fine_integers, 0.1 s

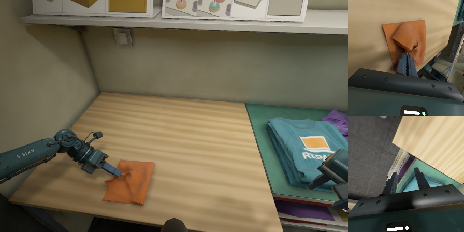R 303 -358 993, 17 0 -99, 80 58 13, 45. L 458 209 832, -10 -69 -72, -41 -63 66, 3. Base. Head 0 40. Camera 114 0 1393, 77 0 -64, 0 -100 0
30343,-35772,99348,13637,26572,1100,4470,45806,20919,83250,23098,-5526,839,298,0,0,0,7,6976

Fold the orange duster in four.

30354,-35776,99344,13638,26573,1099,4470,45303,21194,83089,23551,-4221,251,420,-1,-11,0,-5,6961
